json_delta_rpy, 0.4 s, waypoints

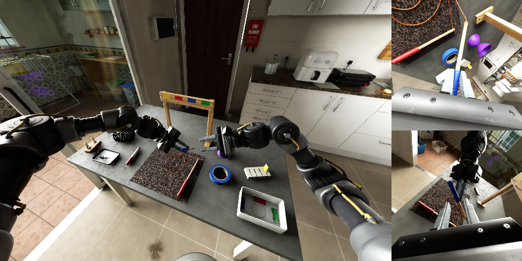R 518 -38 257, 23 85 -47, 79 11 60, 31. L 561 45 185, 2 -74 -68, 53 -56 63, 14. Base. Camera 135 -1 663, 76 -1 -65, -1 -100 0

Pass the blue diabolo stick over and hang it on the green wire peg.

{"right": {"position": {"x": 1.4, "y": 5.9, "z": -2.7}, "rotation": {"roll": 0.5, "pitch": 0.2, "yaw": 0.0}}, "left": {"position": {"x": 0.1, "y": -22.9, "z": 10.9}, "rotation": {"roll": -5.2, "pitch": 5.7, "yaw": 2.9}, "grip": 0.00}, "base": {"forward": 1.0, "left": 0.0, "turn_left": 0.0}}
